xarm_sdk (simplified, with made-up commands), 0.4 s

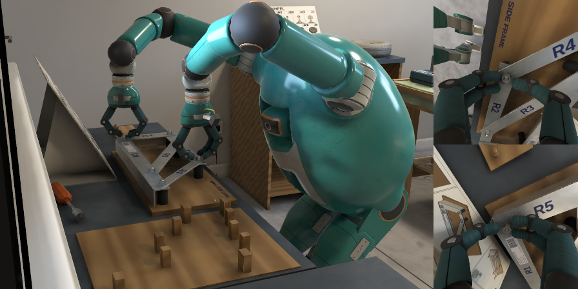R 512 -209 57, 0 0 -100, -93 38 0, 17, tips 0 -18 129, 12 16 130, -12 16 130. L 386 37 56, 0 0 -100, 98 22 0, 17, tips 0 18 129, 12 -16 131, -12 -16 131. Base. Camera 830 1262 504, -36 -88 -30, -93 37 1
right.set_servo_cartesian([512.3, -208.9, 57.2, -179.8, 0.0, -112.1])
right.set_gripper_position(114)
right.move_thumb(0.0, -17.8, 129.4)
right.move_index(11.5, 16.0, 130.4)
right.move_middle(-11.5, 16.4, 130.3)
left.set_servo_cartesian([385.6, 36.6, 55.5, 179.9, 0.3, 102.4])
left.set_gripper_position(113)
left.move_thumb(0.0, 17.8, 129.4)
left.move_index(11.5, -16.5, 130.8)
left.move_middle(-11.5, -15.7, 130.6)
base.move(0.0, 0.0, 0.0)

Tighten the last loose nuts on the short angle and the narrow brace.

right.set_servo_cartesian([514.9, -208.4, 57.5, -179.8, 0.1, -85.2])
right.set_gripper_position(44)
right.move_thumb(0.0, -12.8, 129.4)
right.move_index(11.5, 11.0, 130.4)
right.move_middle(-11.5, 11.4, 130.3)
left.set_servo_cartesian([387.6, 37.5, 55.8, 180.4, 0.3, 129.6])
left.set_gripper_position(41)
left.move_thumb(0.0, 12.8, 129.4)
left.move_index(11.5, -11.5, 130.9)
left.move_middle(-11.5, -10.7, 130.6)
base.move(0.0, 0.1, 0.0)
